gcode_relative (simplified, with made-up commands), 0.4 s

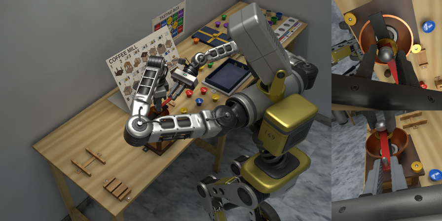R 364 206 190, -25 88 -41, 96 27 0, 14. L 340 299 206, -1 0 -100, 95 -30 -1, 32. Base. Camera -490 832 1140, 59 -41 -70, -57 -82 0

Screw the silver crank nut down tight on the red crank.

T1 G91 G1 X0.0 Y0.0 Z0.0 A0.0 B0.0 C0.0 S11.9
T2 G91 G1 X0.2 Y-0.2 Z0.2 A0.3 B0.1 C38.9 S0.3
